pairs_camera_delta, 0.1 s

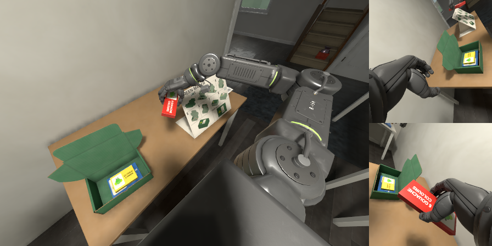R -56 -83 498, -26 64 72, -97 -15 -21, 48, tips 13 9 104, 18 69 105, 4 69 105, -10 68 102, -23 68 92. L -535 258 199, 4 44 90, -14 89 -43, 36, tips 13 -15 104, 18 -63 105, 4 -63 105, -11 -64 102, -23 -66 92. Base. Head -41 49. Camera 664, 0 -66 -75

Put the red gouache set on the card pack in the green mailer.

R: position x=+0 y=+0 z=+0 rotation rx=-0.1 ry=+0.0 rz=+0.0 grip=-15 thumb thumb_x=+1 thumb_y=+15 thumb_z=-2 index index_x=+0 index_y=-10 index_z=-1 middle middle_x=+0 middle_y=-2 middle_z=+0 ring ring_x=+0 ring_y=-2 ring_z=+0 little little_x=+0 little_y=+0 little_z=+0 | L: position x=+0 y=-1 z=+0 grip=-1 thumb thumb_x=+0 thumb_y=+0 thumb_z=+0 index index_x=-1 index_y=+0 index_z=+0 ring ring_x=+0 ring_y=+1 ring_z=+0 little little_x=+0 little_y=+0 little_z=+0 | base forward=+3 left=+22 turn_left=-1.1
